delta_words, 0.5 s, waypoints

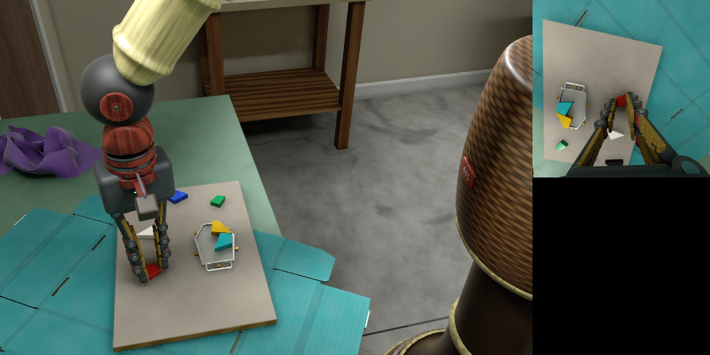R -169 543 506, 0 100 0, -90 -1 -44, 20. Camera 584, 0 61 79, 100 0 0

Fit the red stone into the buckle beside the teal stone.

R right 12 up 18 away 4 ccw 11 close 3
